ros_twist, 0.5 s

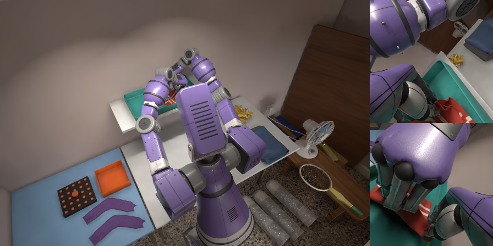R 649 -205 468, 31 -4 -95, 18 98 2, 0, tips 15 38 126, 21 52 126, 2 52 127, -13 48 122. L 553 -195 467, 31 -3 -95, 8 100 -1, 1, tips 14 -34 125, 21 -49 125, 4 -50 127, -12 -46 121. Base. Camera -337 351 1329, 57 -36 -74, -57 -82 -3

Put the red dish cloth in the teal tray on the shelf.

right_twist: {linear: {x: -0.008, y: -0.058, z: -0.070}, angular: {x: 0.01, y: 0.14, z: 0.00}}
right_gripper: {position: 0.000}
right_thumb: {thumb_x: 0.000, thumb_y: 0.000, thumb_z: 0.000}
right_index: {index_x: 0.000, index_y: 0.000, index_z: 0.000}
right_middle: {middle_x: 0.000, middle_y: 0.000, middle_z: 0.000}
right_ring: {ring_x: 0.000, ring_y: 0.000, ring_z: 0.000}
left_twist: {linear: {x: -0.007, y: -0.055, z: -0.070}, angular: {x: 0.02, y: 0.15, z: 0.00}}
left_gripper: {position: 0.000}
left_thumb: {thumb_x: 0.000, thumb_y: 0.000, thumb_z: 0.000}
left_index: {index_x: 0.000, index_y: 0.000, index_z: 0.000}
left_middle: {middle_x: 0.000, middle_y: 0.000, middle_z: 0.000}
left_ring: {ring_x: 0.000, ring_y: 0.000, ring_z: 0.000}
cmd_vel: {linear: {x: 0.000, y: 0.000}, angular: {z: 0.000}}
